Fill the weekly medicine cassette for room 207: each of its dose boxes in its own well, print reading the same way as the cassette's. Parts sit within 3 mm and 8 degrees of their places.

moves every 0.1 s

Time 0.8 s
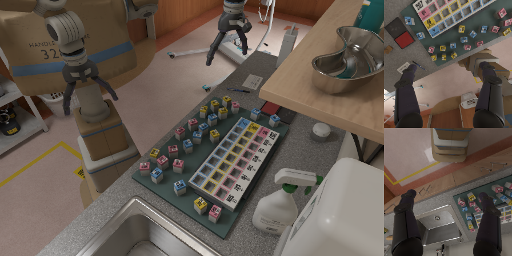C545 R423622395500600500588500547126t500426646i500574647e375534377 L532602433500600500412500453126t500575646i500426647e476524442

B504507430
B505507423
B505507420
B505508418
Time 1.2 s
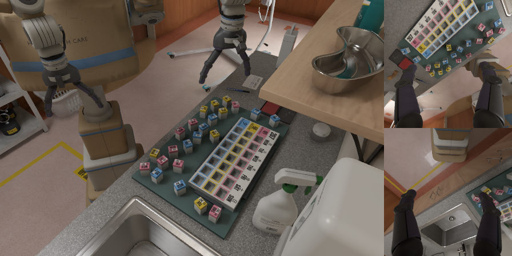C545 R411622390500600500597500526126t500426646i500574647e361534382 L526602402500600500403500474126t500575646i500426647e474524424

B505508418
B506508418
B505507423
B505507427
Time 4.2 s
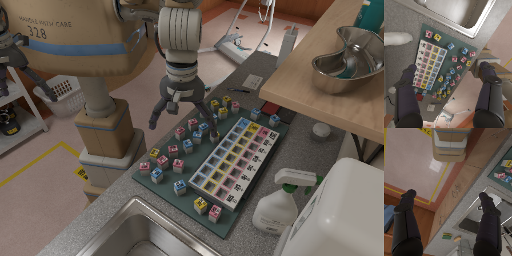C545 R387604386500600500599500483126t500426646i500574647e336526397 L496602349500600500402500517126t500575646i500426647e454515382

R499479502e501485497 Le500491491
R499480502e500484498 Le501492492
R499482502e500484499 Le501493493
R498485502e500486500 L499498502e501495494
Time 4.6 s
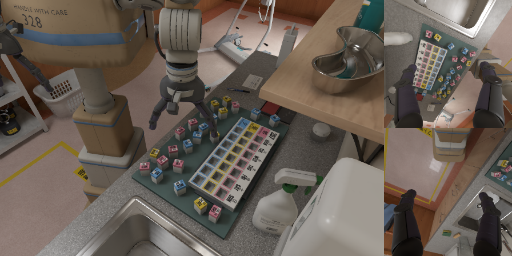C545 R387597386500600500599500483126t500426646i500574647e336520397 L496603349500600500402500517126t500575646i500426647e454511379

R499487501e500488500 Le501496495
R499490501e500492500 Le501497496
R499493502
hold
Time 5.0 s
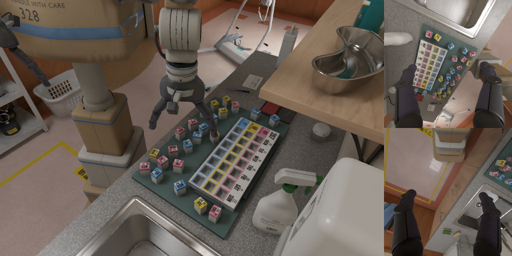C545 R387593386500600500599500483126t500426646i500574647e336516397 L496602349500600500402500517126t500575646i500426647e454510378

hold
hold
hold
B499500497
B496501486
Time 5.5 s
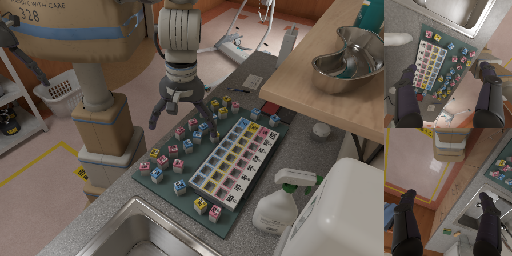C545 R387593386500600500598500482126t500426646i500574647e336516397 L495603349500600500402500518126t500575646i500426647e454510378

B491503468
B487504452
B485504444
B485504447
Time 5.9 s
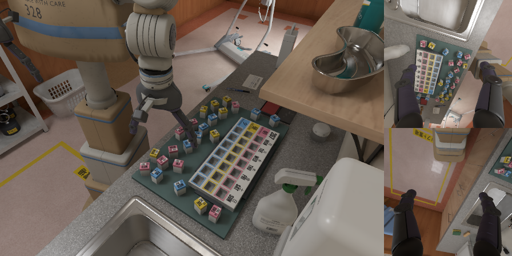C545 R380593394500600500595500469126t500426646i500574647e331516410 L483602342500600500405500531126t500575646i500426647e446510377

L499498501 B489503459
B494502479
hold
hold
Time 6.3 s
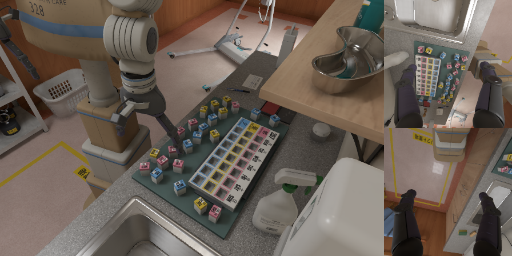C545 R378593397500600500593500464126t500426646i500574647e330516418 L477602340500600500407500536126t500575646i500426647e442510376

hold
hold
hold
hold
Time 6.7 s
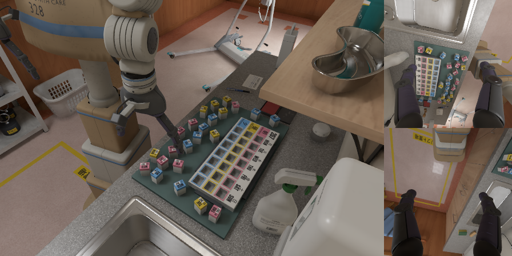C545 R378593398500600500593500464126t500426646i500574647e330516418 L477602340500600500407500536126t500575646i500426647e442510377

hold
hold
L499499503500499500500t500491500i500510500
L498500506500497500500t500488500i500512500
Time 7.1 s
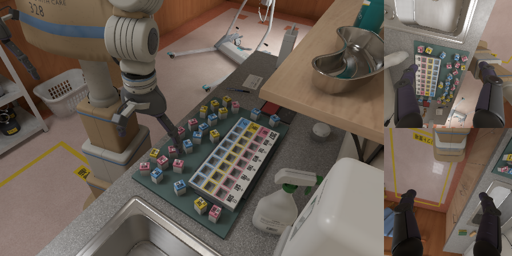C545 R378593397500600500593500464126t500426646i500574647e330516418 L477603340500600500406500535120t500569647i500432647e442510377

L498504511500491500500t500489500i500511500
L497509516500486500500t500492500i500511500
L496516521500482500500t500494500i500511500
L495521523500479500500t500495500i500511500
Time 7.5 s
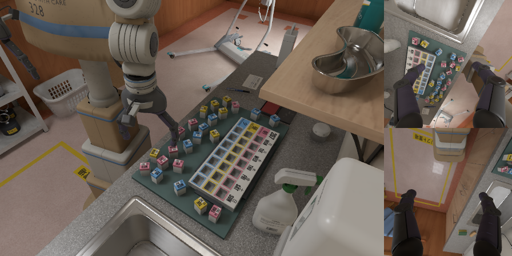C545 R378593398500600500593500464126t500426646i500574647e330516418 L476608347500600500401500515095t500558646i500446647e439511377

L495526524500477499500t500494500i500511500
L495528524500477499500t500493500i500511500
L496530525500477500500t500492500i500511500
L496529525500478500500t500492500i500511500
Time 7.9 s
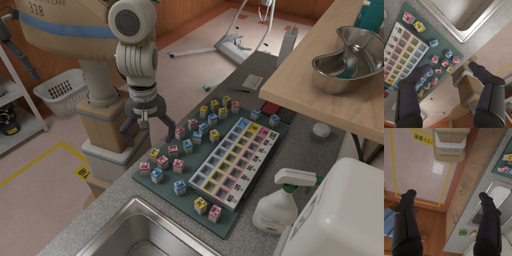C545 R378593397500600500593500464126t500426646i500574647e330516418 L475621356500600500402500481074t500549646i500459647e435517376

L496530525500478500500t500492500i500512500e497518493
L495530524500478500500t500492500i500512500e498519493
L495530524500478500500t500492500i500505500
L495529524500478500500t500489500i500505500
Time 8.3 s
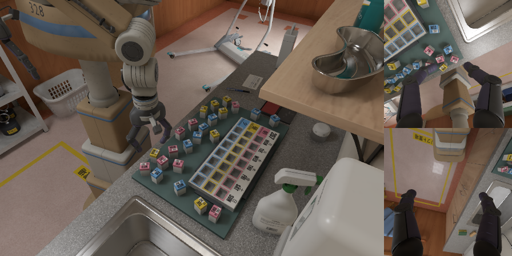C545 R378593398500600500593500464126t500426646i500574647e330516418 L473634366500600500413500451053t500539647i500469647e434526373

L496529524500478499500t500488500
L496529524499478499500t500498499i500506499
L496529524499478500500t500496498i500510497
L496530525500477500500t500497500i500499500
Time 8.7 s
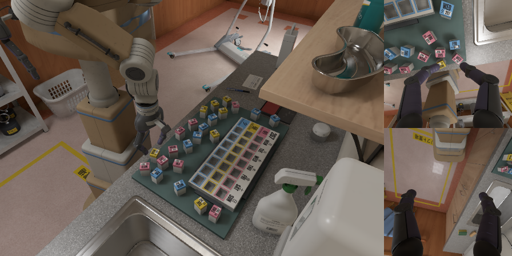C545 R378593398500600500593500464126t500426646i500574647e330516418 L472647375500600500433500426037t500531645i500477645e433537370

L496530525500477500500i500497501
L495530524500478500500i500495501
L495527521500480500500e498528502
L496524518500483500500e498525503
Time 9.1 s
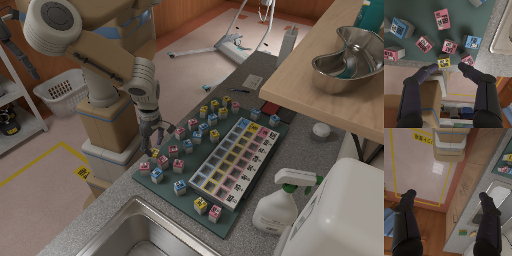C545 R378593398500600500593500464126t500426646i500574647e330516418 L470660384500600501458500409039t500528646i500472647e432551370

L498519513499488500500e497519502
L499512508499494500500
L499506504
L500502502
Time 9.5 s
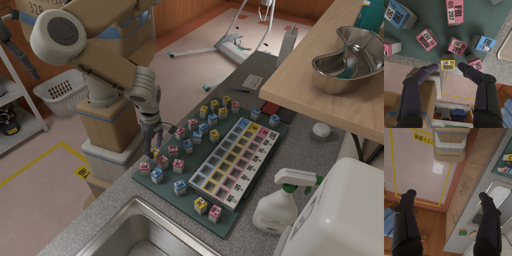C545 R378593398500600500593500464126t500426646i500574647e330516418 L470665386500600500466500406039t500528646i500472646e432557371

L500500501
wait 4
L499498502
L499497503
hold
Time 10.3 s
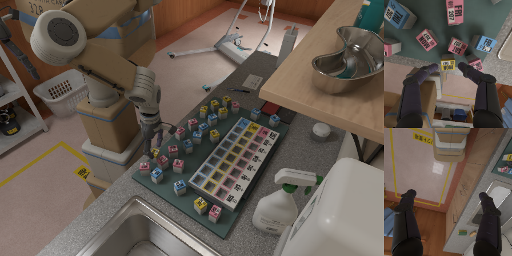C545 R378593398500600500593500464126t500426646i500574647e330516418 L470665386500600500466500406039t500528646i500472646e432558371

L499498502
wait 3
L499498501
L497498502
L496499502
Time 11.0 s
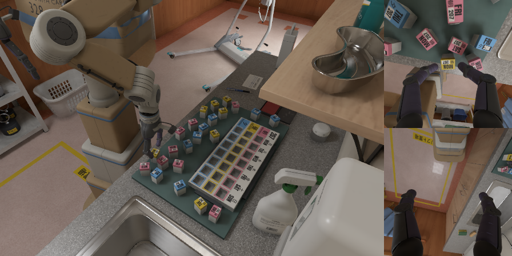C545 R378593397500600500593500464126t500426646i500574647e330516418 L469665387500600500466500406039t500528646i500472646e431557371

hold
L498499502
hold
hold
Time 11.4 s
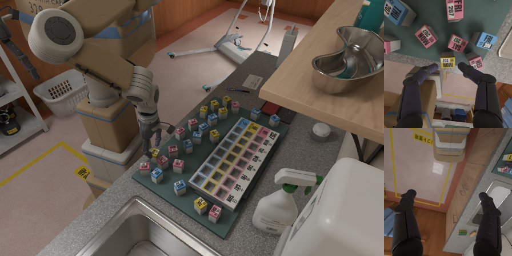C545 R378593398500600500593500464126t500426646i500574647e330516418 L468665387500600500466500406039t500528646i500472646e430557372

hold
L500508501t500494500i500505500
L500517501
L500516501t500494500
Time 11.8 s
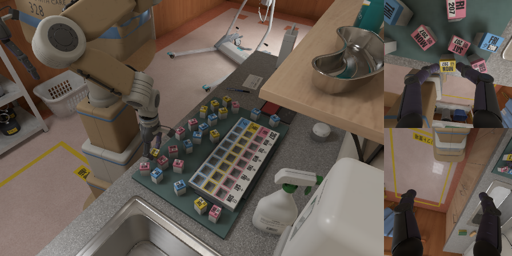C545 R378593398500600500593500464126t500426646i500574647e330516418 L468670387500600500466500406031t500523646i500476646e430561373

L500509501t500494500i500505500
L500504502t500499500i500501500
L500500502t500496498i500506498
L500492502t500493497i500511497
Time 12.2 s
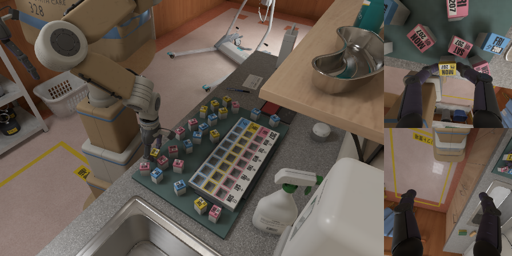C545 R378593398500600500593500464126t500426646i500574647e330516418 L468671387500600500466500406028t500522646i500477646e431563373

L500483501t500491497i500513496
L501470501500499500500
L504461503500495500500t500491497i500513496
L515466507500485500500
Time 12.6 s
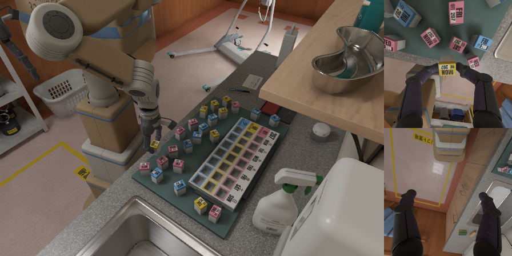C545 R378593398500600500593500464126t500426646i500574647e330516418 L470659387500600499471499404027t500521646i500477646e431555371

L528479511501473500500e531495483
L544490514501461500500e550511479
L554496517500451500500e569517479
L559499519500447500500e581513483
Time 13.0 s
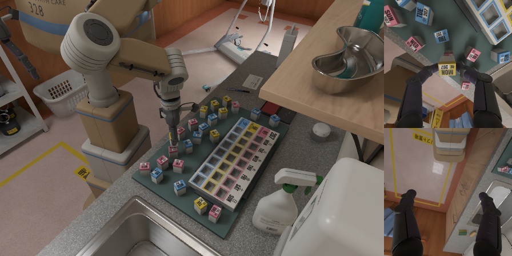C545 R378593397500600500593500464126t500426646i500574647e330516418 L489656393500600500530500404027t500521646i500477646e451556363

L561499520500445500500
L561498521500444500500
L560498521500444499500
L560498520500444499500
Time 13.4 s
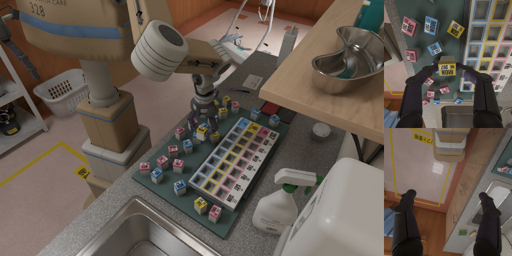C545 R378593398500600500593500464126t500426646i500574647e329516418 L514656400500600500589500454027t500521646i500477646e484559362

L560498520500444499500
L560498520500444500500
L559498520500446499500
L558498519500446499500
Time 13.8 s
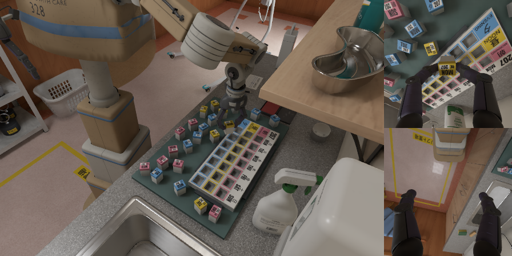C545 R378593398500600500593500464126t500426646i500574647e329516418 L540656408500600501595500532027t500521646i500477646e509559372

L555500518500447499500
L547507516500455499500
L535515513500466499500
L520516508500481499500
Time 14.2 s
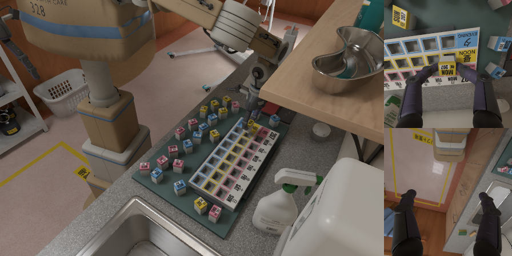C545 R378593398500600500593500464126t500426646i500574647e329516418 L558661413499600500561500579027t500521646i500477646e525556385

L508512503500492499500
L501506501500497499500
hold
hold
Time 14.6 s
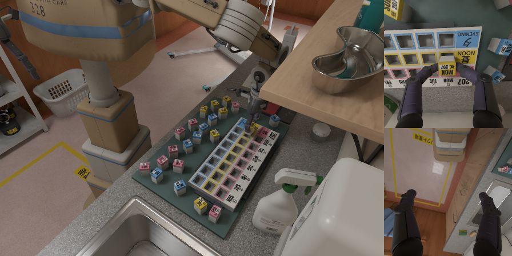C545 R378593397500600500593500464126t500426646i500574647e329516418 L559663413500600501558500582027t500521646i500477646e527557388

hold
L499503501
L500507501
L500508501
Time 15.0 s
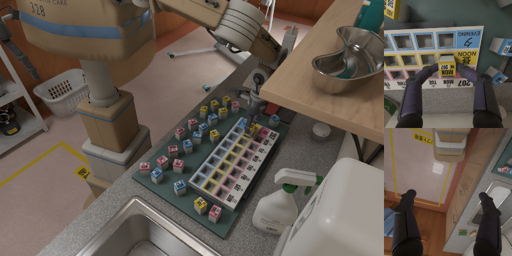C545 R378593398500600500593500464126t500426646i500574647e329516418 L559666413500600500558500582027t500521646i500477646e528557389

L500507501
L501509501e514488518
L500511501e522479530
L497509502e517484526
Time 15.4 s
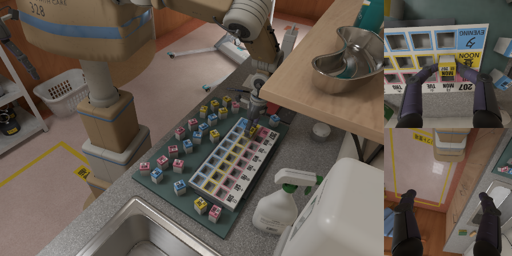C545 R378593397500600500593500464126t500426646i500574647e329516418 L559670413500600500558500582026t500521646i500478646e533553396

L497504502500499500500e506495511
L499499501e501500501
Le500500500
hold
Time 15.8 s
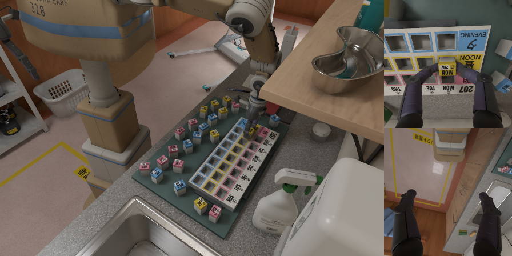C545 R378593397500600500593500464126t500426646i500574647e329516418 L559671413500600500557500582026t500521646i500478646e534552399

hold
Lt500494498i500510497
L499498501t500498499i500504499
L499498500t500501500i500499500
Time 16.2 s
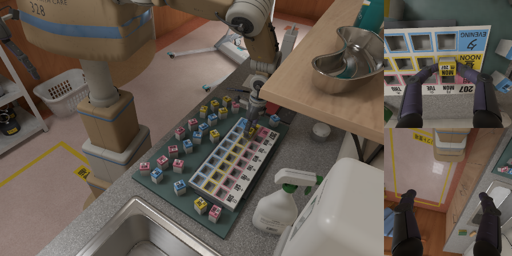C545 R378593398500600500593500464126t500426646i500574647e329516418 L559671413500600500557500582028t500522646i500477646e534552399

L499497500t500503500i500497500
L499490500t500503500i500496500e499494496
L499484502e497491493
L500479505499501500500t500502500i500499500
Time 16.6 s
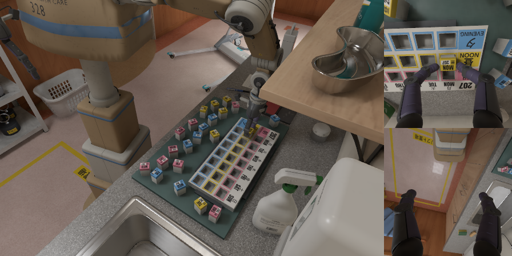C545 R378593397500600500593500464126t500426646i500574647e329516418 L559667413500600500557500582035t500525646i500474646e534550397

L503478512500502500500t500502500
L508484525500505500500
L514493539500507500500
L519498551499509500500
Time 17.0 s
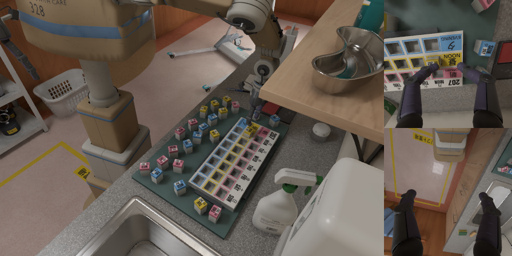C545 R378593397500600500593500464126t500426646i500574647e329516418 L563662424500600500563500577036t500527646i500474646e535550399

L521498556499510500500
L518498550500509500500
L513498537500507500500
L507500520
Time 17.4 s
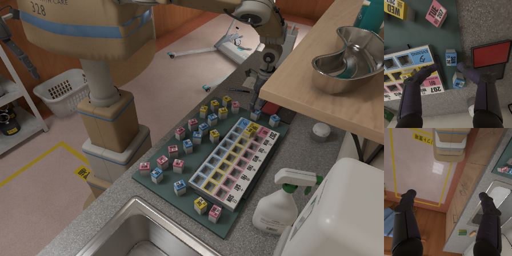C545 R378593398500600500593500464126t500426646i500574647e329516418 L571662443500600500572500569036t500527646i500474646e541553415

L502502510
L500505503
L499506501
hold
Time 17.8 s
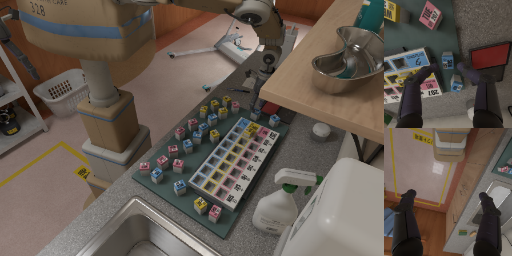C545 R378593397500600500593500464126t500426646i500574647e329516418 L571664443500600500572500569036t500527646i500474646e541554419

hold
hold
L499499501
hold
L500500501t500495500i500504500
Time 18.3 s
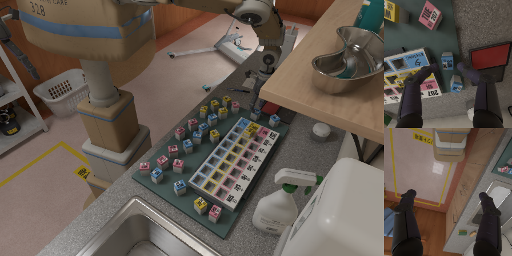C545 R378593397500600500593500464126t500426646i500574647e329516418 L571665444500600500572500569036t500527646i500474646e541554419

L500508501500498500500
L499516502500496500500i500504500
L498515502t500496500i500504500
L499509501t500496500i500504500
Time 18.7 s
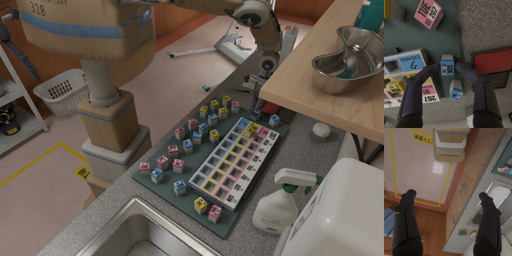C545 R378593398500600500593500464126t500426646i500574647e329516418 L571670444500600500570500572025t500521646i500479646e542557423

L499504501t500496500i500504500
L499499500t500498500i500499500
L497492499500501500500t500498499i500504499
L494484495500503500500t500494498i500510497
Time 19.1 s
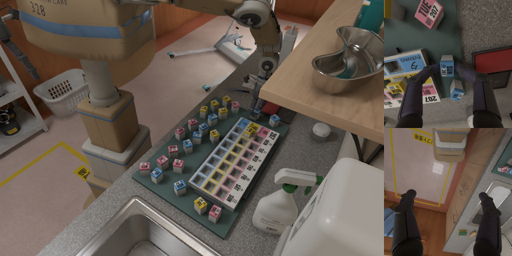C545 R378593398500600500593500464126t500426646i500574647e329516418 L570669443500600500570500571023t500519646i500479647e542557423

L486470483500509500500t500492497i500514495
L477460470500515500500
L468467460500520500500t500491497
L462479452499524500500i500512496
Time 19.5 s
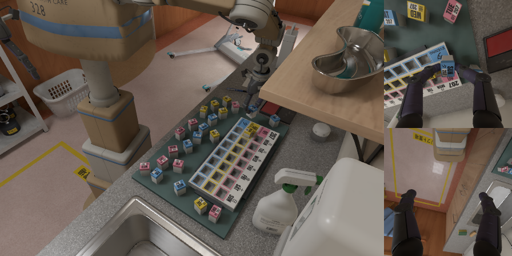C545 R378593397500600500593500464126t500426646i500574647e329516418 L560657430501600501585499553021t500519646i500481646e536550402

L459490449499526501500e470486449
L459496449500526501500
L461498451500525501500
L460499450500526501500
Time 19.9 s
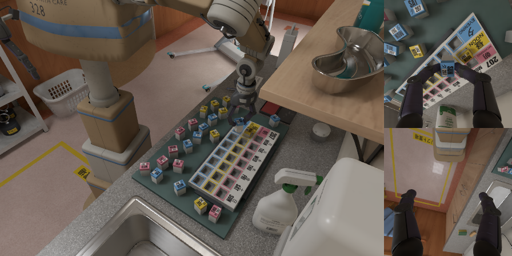C545 R378593398500600500593500464126t500426646i500574647e329516418 L544655408500600500598500519021t500519646i500481646e522545382

L461499450500525501500e453496460
L461499451500525501500e450497464
L460499450500525500500e449496470
L460498450499525500500e450491476
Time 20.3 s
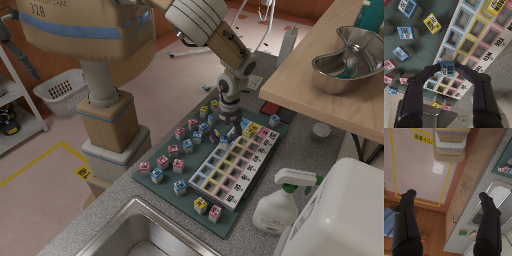C545 R378593397500600500593500464126t500426646i500574647e329516418 L527656386500600500598500482021t500519646i500481646e503543367

L460498449499526501500
L462500452500525501500
L466508456500522500500e451513488
Re502500500 L471515464499518500500e451527491
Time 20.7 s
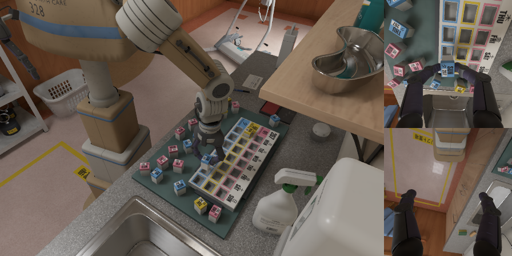C545 R378593398500600500593500464126t500426646i500574647e330516418 L512658366500600501587500450021t500519646i500481646e482542361

L479517476499513500500e465532496
L489512489499507500500e481522499
L496506497e492512500
Le497505500
